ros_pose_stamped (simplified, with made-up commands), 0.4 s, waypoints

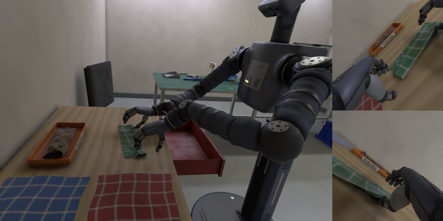R 632 -160 832, 63 12 -76, 75 15 64, 48, tips 15 18 124, 21 82 126, 4 80 126, -12 82 122, -27 85 109. L 566 95 861, 14 -3 -99, -96 25 -14, 57, tips 15 -11 124, 22 -83 125, 4 -83 125, -13 -83 122, -28 -85 109. Base. Camera 650 769 1279, -19 -91 -36, -98 17 9
right_pose: {position: {x: 0.6323, y: -0.1601, z: 0.8325}, orientation: {x: 0.594, y: 0.727, z: 0.264, w: 0.219}}
right_gripper: {position: 0.0480}
right_thumb: {thumb_x: 0.0154, thumb_y: 0.0181, thumb_z: 0.1240}
right_index: {index_x: 0.0213, index_y: 0.0825, index_z: 0.1257}
right_middle: {middle_x: 0.0043, middle_y: 0.0798, middle_z: 0.1257}
right_ring: {ring_x: -0.0125, ring_y: 0.0821, ring_z: 0.1218}
right_little: {little_x: -0.0275, little_y: 0.0850, little_z: 0.1095}
left_pose: {position: {x: 0.5656, y: 0.0954, z: 0.8610}, orientation: {x: -0.610, y: 0.789, z: -0.057, w: 0.045}}
left_gripper: {position: 0.0568}
left_thumb: {thumb_x: 0.0153, thumb_y: -0.0109, thumb_z: 0.1242}
left_index: {index_x: 0.0215, index_y: -0.0827, index_z: 0.1255}
left_middle: {middle_x: 0.0039, middle_y: -0.0827, middle_z: 0.1255}
left_ring: {ring_x: -0.0127, ring_y: -0.0833, ring_z: 0.1217}
left_little: {little_x: -0.0278, little_y: -0.0850, little_z: 0.1093}
base: {forward: 0.0000, left: 0.0000, turn_left: 0.000}

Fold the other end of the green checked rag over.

right_pose: {position: {x: 0.6092, y: -0.1649, z: 0.8354}, orientation: {x: 0.595, y: 0.728, z: 0.263, w: 0.218}}
right_gripper: {position: 0.0657}
right_thumb: {thumb_x: 0.0144, thumb_y: 0.0018, thumb_z: 0.1234}
right_index: {index_x: 0.0213, index_y: 0.0835, index_z: 0.1257}
right_middle: {middle_x: 0.0039, middle_y: 0.0824, middle_z: 0.1254}
right_ring: {ring_x: -0.0124, ring_y: 0.0835, ring_z: 0.1213}
right_little: {little_x: -0.0274, little_y: 0.0855, little_z: 0.1093}
left_pose: {position: {x: 0.5661, y: 0.0952, z: 0.8606}, orientation: {x: -0.610, y: 0.789, z: -0.056, w: 0.045}}
left_gripper: {position: 0.0570}
left_thumb: {thumb_x: 0.0155, thumb_y: -0.0109, thumb_z: 0.1242}
left_index: {index_x: 0.0215, index_y: -0.0829, index_z: 0.1255}
left_middle: {middle_x: 0.0040, middle_y: -0.0829, middle_z: 0.1255}
left_ring: {ring_x: -0.0127, ring_y: -0.0830, ring_z: 0.1216}
left_little: {little_x: -0.0277, little_y: -0.0850, little_z: 0.1093}
base: {forward: 0.0001, left: 0.0000, turn_left: 0.000}
